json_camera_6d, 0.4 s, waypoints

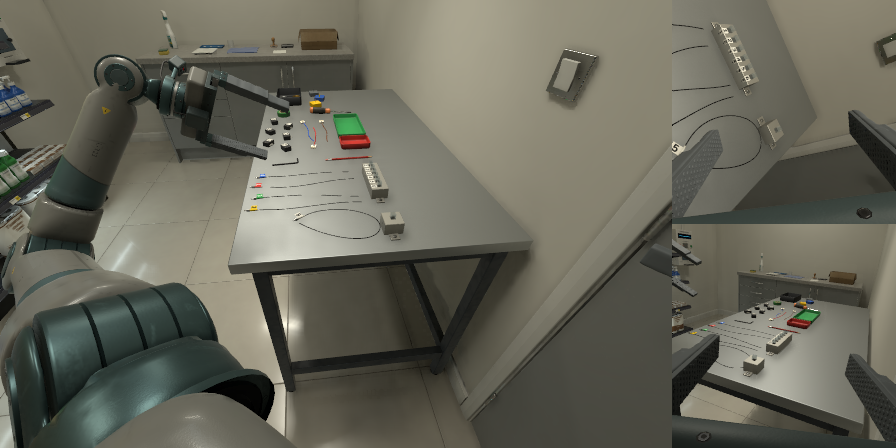R 405 20 326, -46 -49 74, 89 -25 39, 128. L -138 -197 606, 87 18 46, 48 -50 -72, 128. Camera 489, 0 -77 -64
{"right": {"position": [0.405, 0.020, 0.326], "rotation": [0.008, -0.832, -0.554, 0.886, -0.251, 0.389], "gripper": 0.128}, "left": {"position": [-0.138, -0.197, 0.606], "rotation": [-0.097, -0.844, 0.527, 0.483, -0.503, -0.716], "gripper": 0.128}}

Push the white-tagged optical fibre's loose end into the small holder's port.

{"right": {"position": [0.405, 0.020, 0.326], "rotation": [0.008, -0.832, -0.555, 0.886, -0.252, 0.389], "gripper": 0.128}, "left": {"position": [-0.118, -0.169, 0.621], "rotation": [-0.172, -0.796, 0.581, 0.729, -0.499, -0.468], "gripper": 0.112}}
